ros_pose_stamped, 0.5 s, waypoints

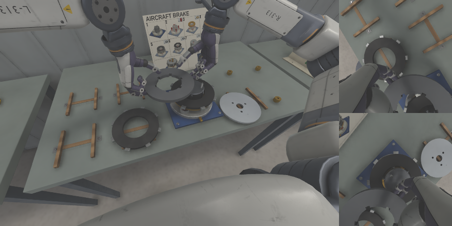R 485 -202 202, -7 74 -67, 6 -66 -75, 69, tips 15 4 125, 23 88 125, 6 89 125, -10 40 66, -22 39 60. L 469 -63 197, 8 -73 -68, 8 -67 73, 70, tips 15 -4 124, 24 -90 125, 6 -90 125, -10 -40 66, -21 -39 60. Base. Head -17 53. Camera 121 -22 474, 58 -18 -80, -30 -95 0
right_pose: {position: {x: 0.4852, y: -0.2020, z: 0.2015}, orientation: {x: -0.912, y: -0.043, z: 0.020, w: 0.408}}
right_gripper: {position: 0.0693}
right_thumb: {thumb_x: 0.0151, thumb_y: 0.0041, thumb_z: 0.1246}
right_index: {index_x: 0.0232, index_y: 0.0882, index_z: 0.1249}
right_middle: {middle_x: 0.0056, middle_y: 0.0886, middle_z: 0.1247}
right_ring: {ring_x: -0.0099, ring_y: 0.0405, ring_z: 0.0660}
right_little: {little_x: -0.0216, little_y: 0.0393, little_z: 0.0597}
left_pose: {position: {x: 0.4687, y: -0.0628, z: 0.1969}, orientation: {x: 0.915, y: 0.055, z: 0.019, w: 0.400}}
left_gripper: {position: 0.0703}
left_thumb: {thumb_x: 0.0150, thumb_y: -0.0043, thumb_z: 0.1243}
left_index: {index_x: 0.0236, index_y: -0.0895, index_z: 0.1253}
left_middle: {middle_x: 0.0061, middle_y: -0.0896, middle_z: 0.1250}
left_ring: {ring_x: -0.0101, ring_y: -0.0399, ring_z: 0.0663}
left_little: {little_x: -0.0214, little_y: -0.0392, little_z: 0.0596}
base: {forward: 0.0000, left: 0.0000, turn_left: 0.000}
head: {pan: -0.303, tilt: 0.920}

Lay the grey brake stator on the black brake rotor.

right_pose: {position: {x: 0.4896, y: -0.2932, z: 0.1876}, orientation: {x: -0.906, y: -0.002, z: -0.001, w: 0.424}}
right_gripper: {position: 0.0547}
right_thumb: {thumb_x: 0.0153, thumb_y: 0.0044, thumb_z: 0.1238}
right_index: {index_x: 0.0222, index_y: 0.0740, index_z: 0.1245}
right_middle: {middle_x: 0.0065, middle_y: 0.0725, middle_z: 0.1237}
right_ring: {ring_x: -0.0100, ring_y: 0.0405, ring_z: 0.0661}
right_little: {little_x: -0.0208, little_y: 0.0387, little_z: 0.0594}
left_pose: {position: {x: 0.4876, y: -0.1767, z: 0.1843}, orientation: {x: 0.906, y: 0.002, z: -0.003, w: 0.423}}
left_gripper: {position: 0.0562}
left_thumb: {thumb_x: 0.0151, thumb_y: -0.0039, thumb_z: 0.1243}
left_index: {index_x: 0.0218, index_y: -0.0716, index_z: 0.1252}
left_middle: {middle_x: 0.0063, middle_y: -0.0726, middle_z: 0.1233}
left_ring: {ring_x: -0.0102, ring_y: -0.0400, ring_z: 0.0664}
left_little: {little_x: -0.0211, little_y: -0.0387, little_z: 0.0602}
base: {forward: 0.0000, left: -0.0007, turn_left: 0.000}
